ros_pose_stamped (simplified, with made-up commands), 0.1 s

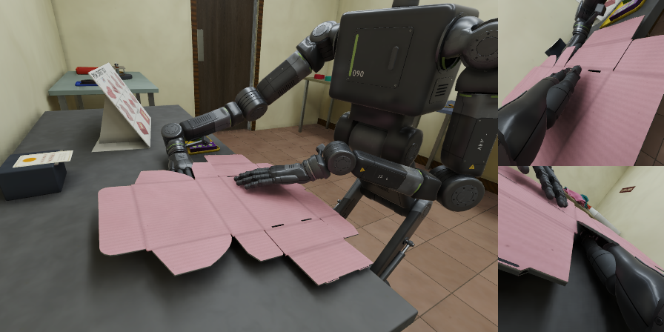R 533 -197 733, 7 45 -89, 14 88 45, 28, tips 55 104 74, 27 144 97, 4 150 106, -18 144 98, -40 123 85. L 359 -52 756, 26 -22 -94, -71 62 -34, 30, tips 55 -104 74, 27 -144 97, 5 -154 101, -17 -145 98, -39 -123 86. Base. Camera 764 412 1143, -52 -74 -43, -83 56 5
right_pose: {position: {x: 0.5329, y: -0.1968, z: 0.7331}, orientation: {x: 0.077, y: 0.969, z: 0.233, w: 0.016}}
right_gripper: {position: 0.0282}
right_thumb: {thumb_x: 0.0554, thumb_y: 0.1036, thumb_z: 0.0742}
right_index: {index_x: 0.0266, index_y: 0.1436, index_z: 0.0969}
right_middle: {middle_x: 0.0045, middle_y: 0.1500, middle_z: 0.1064}
right_ring: {ring_x: -0.0176, ring_y: 0.1445, ring_z: 0.0978}
right_little: {little_x: -0.0403, little_y: 0.1227, little_z: 0.0846}
left_pose: {position: {x: 0.3594, y: -0.0520, z: 0.7559}, orientation: {x: -0.410, y: 0.896, z: -0.156, w: 0.071}}
left_gripper: {position: 0.0300}
left_thumb: {thumb_x: 0.0553, thumb_y: -0.1038, thumb_z: 0.0744}
left_index: {index_x: 0.0269, index_y: -0.1439, index_z: 0.0967}
left_middle: {middle_x: 0.0045, middle_y: -0.1536, middle_z: 0.1011}
left_ring: {ring_x: -0.0175, ring_y: -0.1448, ring_z: 0.0976}
left_little: {little_x: -0.0393, little_y: -0.1227, little_z: 0.0855}
base: {forward: 0.0000, left: 0.0000, turn_left: 0.000}

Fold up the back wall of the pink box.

right_pose: {position: {x: 0.5325, y: -0.1967, z: 0.7340}, orientation: {x: 0.077, y: 0.969, z: 0.233, w: 0.017}}
right_gripper: {position: 0.0284}
right_thumb: {thumb_x: 0.0548, thumb_y: 0.1039, thumb_z: 0.0743}
right_index: {index_x: 0.0267, index_y: 0.1438, index_z: 0.0967}
right_middle: {middle_x: 0.0045, middle_y: 0.1532, middle_z: 0.1022}
right_ring: {ring_x: -0.0176, ring_y: 0.1452, ring_z: 0.0974}
right_little: {little_x: -0.0403, little_y: 0.1230, little_z: 0.0843}
left_pose: {position: {x: 0.3583, y: -0.0490, z: 0.7333}, orientation: {x: -0.411, y: 0.897, z: -0.150, w: 0.069}}
left_gripper: {position: 0.0298}
left_thumb: {thumb_x: 0.0554, thumb_y: -0.1037, thumb_z: 0.0744}
left_middle: {middle_x: 0.0043, middle_y: -0.1527, middle_z: 0.1026}
left_ring: {ring_x: -0.0176, ring_y: -0.1453, ring_z: 0.0972}
base: {forward: -0.0001, left: 0.0001, turn_left: 0.000}
